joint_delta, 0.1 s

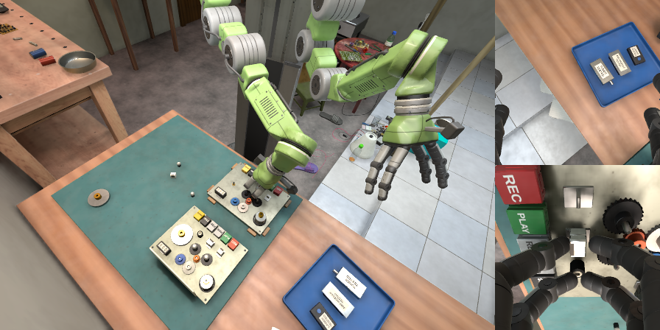R joints -45 49 28 8 36 -127 105, 488 148 889, -9 -31 -95, 96 -27 0, 14, tips 19 -13 145, 18 18 145, -18 10 144, -18 -8 144. L joints 31 -17 83 74 42 -124 135, 509 469 1120, 53 36 -77, 56 -83 0, 126, tips 18 74 147, 18 -74 147, -18 -74 147, -18 74 147. Torso joints 713. Base. Camera 886 219 1518, -58 -16 -80, -35 93 8

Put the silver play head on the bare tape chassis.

R503485547482511475507501t500497501i500498500m500500500r500500500 L500499500501500500500500 B500500500
